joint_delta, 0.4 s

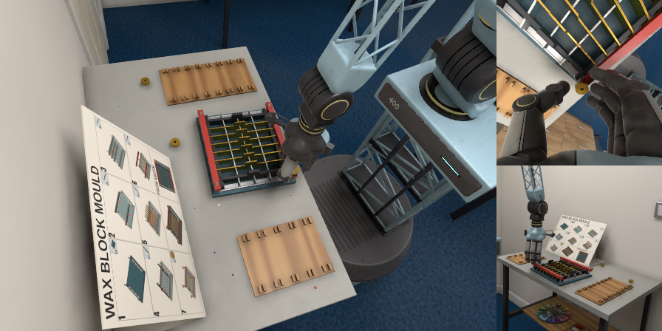R joints 8 23 0 142 1 15 142, 455 -53 876, 0 0 -100, -87 -49 0, 37, tips 0 -30 176, 30 27 178, 0 31 178, -30 26 178. Torso joints 505. Camera 836 243 1610, -32 -40 -86, -88 46 11

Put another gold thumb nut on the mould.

R590496558445432560348497t500500500i500499500m500496500r500500500
